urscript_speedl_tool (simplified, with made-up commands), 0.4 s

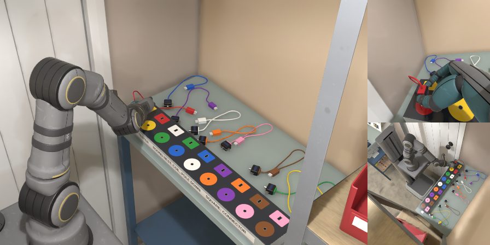R -134 900 1140, -43 57 70, 85 0 52, 10, tips 13 23 104, 13 55 105, 5 38 53. Base. Camera 1838, 1 65 76, 100 -1 0

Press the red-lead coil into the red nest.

speedl(in_tool([-0.018, 0.001, 0.013, 0.00, 0.00, 0.00]), a=5)
rq_move(255)
set_thumb([0.000, 0.000, 0.000])
set_index([0.000, 0.000, 0.000])
set_middle([0.000, 0.000, 0.000])
set_base([0.000, 0.000, 0.000])
